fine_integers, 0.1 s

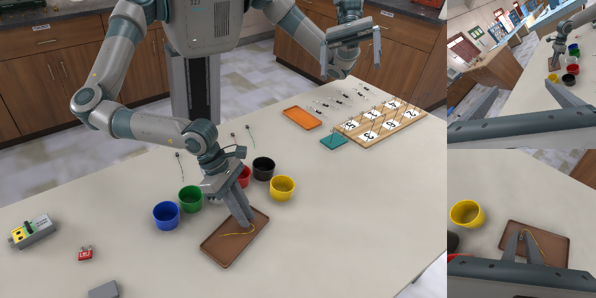R 780 -159 25, 42 32 -85, 60 -80 0, 20. L 622 220 306, 76 -53 -37, -65 -64 -42, 128. Camera 1225 -418 699, -70 30 -65, 39 92 0
78029,-15949,2475,-27176,-9124,-7727,2012,62171,22044,30565,21833,-13048,17143,12800

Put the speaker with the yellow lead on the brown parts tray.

78018,-15964,2466,-27172,-9119,-7729,2012,62173,22048,30558,21830,-13054,17155,12800
